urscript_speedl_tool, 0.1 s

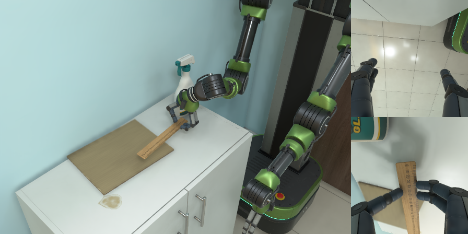R 29 938 1088, -27 96 -6, 82 20 -53, 23, tips 0 -20 129, 12 20 131, -12 20 131. L 333 1183 827, 0 100 0, 67 0 74, 126, tips 0 75 145, 12 -74 147, -12 -74 147. Camera 1788, 1 64 77, 100 -2 0

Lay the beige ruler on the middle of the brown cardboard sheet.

speedl(in_tool([-0.096, -0.067, 0.045, 0.14, 0.21, 0.22]), a=5) # right
rq_move(239) # right
set_thumb([0.000, 0.000, 0.000]) # right
set_index([0.000, 0.000, 0.000]) # right
set_middle([0.000, 0.000, 0.000]) # right
speedl(in_tool([0.000, 0.000, 0.000, 0.00, 0.00, 0.00]), a=5) # left
rq_move(0) # left
set_thumb([0.000, 0.000, 0.000]) # left
set_index([0.000, 0.000, 0.000]) # left
set_middle([0.000, 0.000, 0.000]) # left
